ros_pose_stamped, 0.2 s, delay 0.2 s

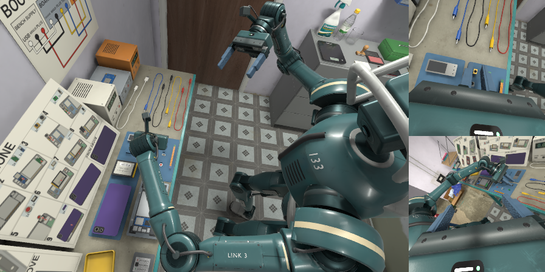R 396 -154 338, 17 86 -48, 82 -39 -41, 110. L 587 23 40, 19 -61 -77, -96 -29 0, 18. Base. Camera 339 368 750, 10 -52 -85, -91 -39 14
right_pose: {position: {x: 0.3956, y: -0.1538, z: 0.3382}, orientation: {x: -0.777, y: -0.368, z: -0.306, w: 0.410}}
right_gripper: {position: 0.1100}
left_pose: {position: {x: 0.5867, y: 0.0229, z: 0.0401}, orientation: {x: 0.757, y: -0.561, z: 0.271, w: 0.200}}
left_gripper: {position: 0.0182}
base: {forward: 0.0000, left: 0.0000, turn_left: 0.000}

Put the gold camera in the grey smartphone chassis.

right_pose: {position: {x: 0.3957, y: -0.1537, z: 0.3382}, orientation: {x: -0.777, y: -0.368, z: -0.306, w: 0.410}}
left_pose: {position: {x: 0.5859, y: 0.0229, z: 0.0260}, orientation: {x: 0.754, y: -0.562, z: 0.272, w: 0.202}}
